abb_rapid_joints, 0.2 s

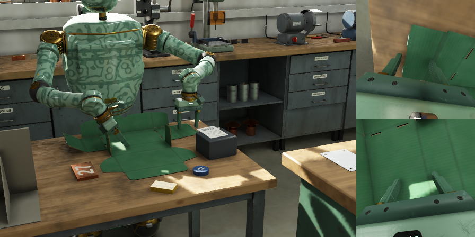R joints 66 20 -60 72 104 -85 -27, 575 -39 18, 0 54 -84, 100 -1 0, 80. L joints 72 47 -71 94 105 -104 -103, 524 260 23, 0 -5 -100, 2 -100 5, 69. Torso joints 256. Base. Camera 2154 -379 644, -89 32 -32, 35 94 -2
T_ROB_R: MoveAbsJ [66.0,20.2,-59.8,72.0,103.7,-85.3,-26.6], vmax, fine, tool0;
T_ROB_R: g_MoveTo 79.9;
T_ROB_L: MoveAbsJ [72.1,46.8,-71.1,93.7,105.4,-104.3,-102.5], vmax, fine, tool0;
T_ROB_L: g_MoveTo 69.1;
Set_torso [256.2];
Set_base [0.0,0.0,0.0];

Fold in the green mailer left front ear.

T_ROB_R: MoveAbsJ [65.4,19.5,-60.1,70.6,102.6,-84.6,-27.7], vmax, fine, tool0;
T_ROB_L: MoveAbsJ [70.8,46.3,-71.0,92.6,103.5,-102.8,-103.8], vmax, fine, tool0;
Set_base [-0.1,-0.1,0.0];
